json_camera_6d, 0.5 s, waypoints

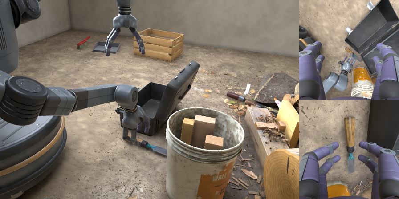R -53 172 1221, 15 72 67, 47 -65 60, 56, tips 22 -38 176, 22 38 175, -22 38 176, -22 -38 176. L -122 -241 1259, -5 88 48, 96 -10 27, 151, tips 22 88 176, 22 -88 176, -22 -88 176, -22 88 176. Camera 814, 4 -88 -47
{"right": {"position": [-0.053, 0.172, 1.221], "rotation": [-0.871, -0.227, 0.435, 0.468, -0.653, 0.596], "gripper": 0.056, "thumb": [0.022, -0.038, 0.176], "index": [0.022, 0.038, 0.175], "middle": [-0.022, 0.038, 0.176], "ring": [-0.022, -0.038, 0.176]}, "left": {"position": [-0.122, -0.241, 1.259], "rotation": [-0.282, -0.468, 0.837, 0.958, -0.096, 0.269], "gripper": 0.151, "thumb": [0.022, 0.088, 0.176], "index": [0.022, -0.088, 0.176], "middle": [-0.022, -0.088, 0.176], "ring": [-0.022, 0.088, 0.176]}}

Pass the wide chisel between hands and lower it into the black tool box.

{"right": {"position": [-0.043, 0.200, 1.253], "rotation": [-0.884, -0.212, 0.417, 0.444, -0.660, 0.606], "gripper": 0.054, "thumb": [0.023, -0.036, 0.176], "index": [0.022, 0.035, 0.175], "middle": [-0.022, 0.035, 0.176], "ring": [-0.022, -0.036, 0.176]}, "left": {"position": [-0.122, -0.241, 1.259], "rotation": [-0.282, -0.468, 0.837, 0.958, -0.096, 0.270], "gripper": 0.151, "thumb": [0.022, 0.088, 0.176], "index": [0.022, -0.088, 0.176], "middle": [-0.022, -0.088, 0.176], "ring": [-0.022, 0.088, 0.176]}}
